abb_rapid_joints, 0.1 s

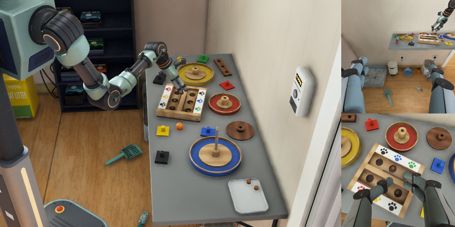R joints 16 5 87 -14 -81 127, 584 -349 127, 34 -33 -88, -62 -78 5, 21, tips 0 -19 145, 12 18 147, -12 19 147. L joints -8 44 85 119 -52 -4, 516 336 197, 61 -72 -34, -78 -62 -8, 126, tips 0 75 145, 12 -74 147, -12 -74 147. Torso joints 883. Base. Camera -709 -1155 1213, 65 43 -63, 56 -83 0
T_ROB_R: MoveAbsJ [15.9,5.4,86.6,-14.2,-81.3,126.9], vmax, fine, tool0;
T_ROB_R: g_MoveTo 20.7;
T_ROB_R: Set_thumb [0.0,-19.3,145.2];
T_ROB_R: Set_index [11.5,18.4,146.7];
T_ROB_R: Set_middle [-11.5,18.5,146.7];
T_ROB_L: MoveAbsJ [-7.8,44.4,84.7,118.9,-52.1,-4.3], vmax, fine, tool0;
T_ROB_L: g_MoveTo 126.1;
T_ROB_L: Set_thumb [0.0,75.1,145.4];
T_ROB_L: Set_index [11.5,-74.1,146.5];
T_ROB_L: Set_middle [-11.5,-74.1,146.5];
Set_torso [883.1];
Set_base [0.0,0.0,0.0];

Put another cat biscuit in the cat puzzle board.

T_ROB_R: MoveAbsJ [10.5,16.0,95.3,-1.9,-82.0,128.0], vmax, fine, tool0;
T_ROB_R: g_MoveTo 20.8;
T_ROB_R: Set_thumb [0.0,-19.3,145.1];
T_ROB_R: Set_index [11.5,17.8,146.7];
T_ROB_R: Set_middle [-11.5,18.1,146.7];
T_ROB_L: MoveAbsJ [-7.7,44.4,84.6,118.9,-52.1,-4.3], vmax, fine, tool0;
Set_base [-0.2,0.0,0.0];
